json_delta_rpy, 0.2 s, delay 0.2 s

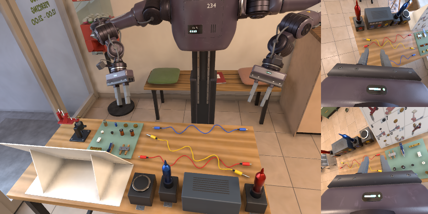R 450 -304 273, 56 17 -81, -18 -93 -32, 34. L 423 203 271, 50 -33 -80, -34 -92 17, 34. Base. Camera 1110 28 772, -77 -21 -61, -19 98 -11

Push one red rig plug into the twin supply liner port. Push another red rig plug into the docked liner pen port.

{"right": {"position": {"x": 7.6, "y": -4.6, "z": -23.9}, "rotation": {"roll": 1.7, "pitch": -2.4, "yaw": -5.6}}, "left": {"position": {"x": 8.7, "y": 15.1, "z": -18.6}, "rotation": {"roll": -3.7, "pitch": -1.7, "yaw": 7.7}}}
